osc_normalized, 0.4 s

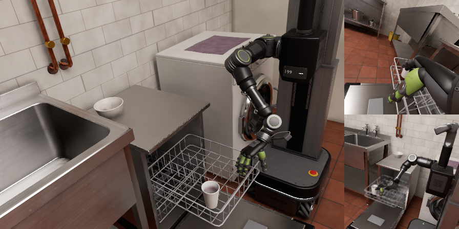R 566 7 403, 32 21 -93, 82 -55 16, 83, tips 16 -2 114, 24 97 111, 6 102 115, -11 101 110, -29 97 91. Camera 1365 338 1175, -64 -59 -50, -62 78 -12

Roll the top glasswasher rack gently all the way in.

[-0.115, 0.194, -0.222, -0.312, 0.125, 0.286, -1.00, 0.000, 0.000, 0.000, 0.000, 0.000, 0.000, 0.000, 0.000, 0.000, 0.000, 0.000, 0.000, 0.000, 0.000, 0.000]
